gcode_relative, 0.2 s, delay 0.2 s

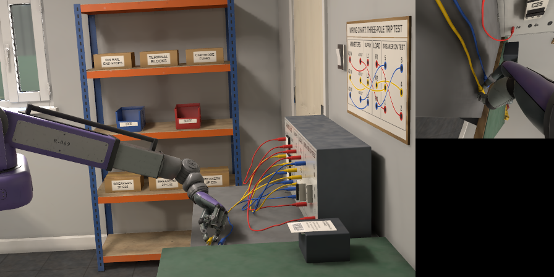R 625 -131 813, -42 -52 -74, 80 -60 -3, 0, tips 15 36 122, 16 59 122, 6 34 82, -8 30 74, -17 31 66. Base. Camera 111 -1605 1391, 33 93 -18, 94 -34 -5

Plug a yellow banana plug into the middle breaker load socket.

G91 G1 X0.8 Y-0.5 Z4.3
M100 (middle) 0.5 -0.8 -2.6
M100 (ring) 0.2 -0.9 -3.1
M100 (little) 0.2 0.3 -1.7
